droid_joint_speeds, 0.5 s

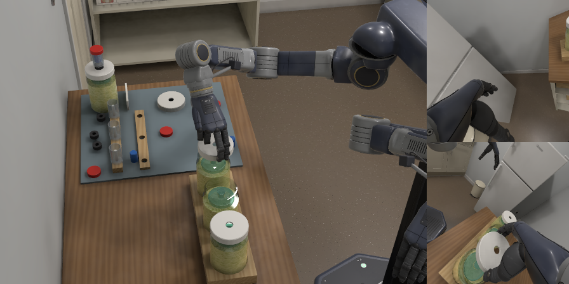R joints 51 79 -53 68 99 -102 -58, 518 -287 1086, 0 0 -100, 20 98 0, 83, tips 15 -2 125, 24 97 125, 6 97 125, -10 43 56, -22 42 50. L joints -59 81 57 137 -77 -97 -50, 356 237 1083, 0 0 -100, -94 -34 0, 96, tips 15 12 123, 21 -106 124, 4 -106 125, -13 -107 122, -28 -104 102. Torso joints 592. Base. Camera 1147 697 2158, -39 -62 -67, -84 54 0

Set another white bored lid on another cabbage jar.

[-0.51, 0.04, -0.11, -0.35, -0.02, 0.07, -0.29, 0.28, 0.000, 0.000, 0.000, 0.000, 0.000, 0.000, 0.000, 0.000, 0.000, 0.000, 0.000, 0.000, 0.000, 0.000, 0.000, -0.01, 0.00, -0.01, 0.00, -0.01, 0.00, 0.01, 0.00, 0.000, 0.000, 0.000, 0.000, 0.000, 0.000, 0.000, 0.000, 0.000, 0.000, 0.000, 0.000, 0.000, 0.000, 0.000, 0.000, 0.000, 0.000, 0.000]
